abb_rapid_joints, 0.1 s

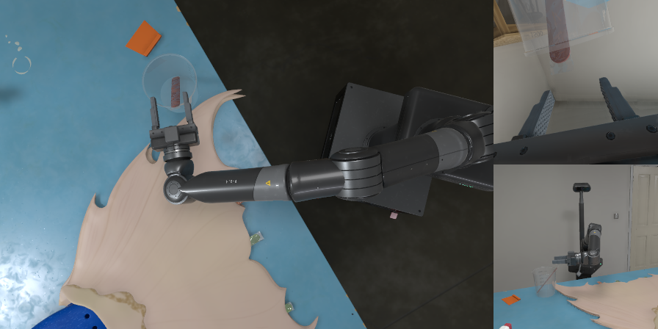R joints 58 58 -16 54 -75 83 -69, 168 -782 207, -91 -41 -5, 41 -91 0, 69. Camera 332 -535 1145, -6 -2 -100, -26 97 -1
MoveAbsJ [58.1,58.5,-15.9,54.3,-75.1,83.5,-69.1], vmax, fine, tool0;
g_MoveTo 68.5;

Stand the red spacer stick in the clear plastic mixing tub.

MoveAbsJ [55.8,57.1,-15.9,52.2,-74.3,86.2,-72.5], vmax, fine, tool0;
g_MoveTo 77.5;
